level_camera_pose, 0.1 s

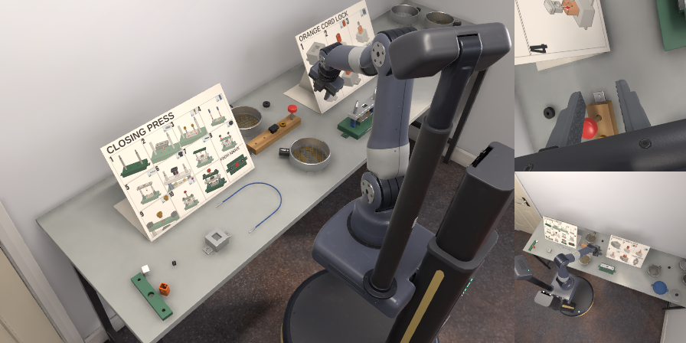R 225 912 1300, -1 89 46, 72 32 -61, 36. Base. Camera 1060, 0 71 71, 100 0 0
R556728575499589546572532439036 B500500500

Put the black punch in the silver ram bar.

R545730570495588548571537440036
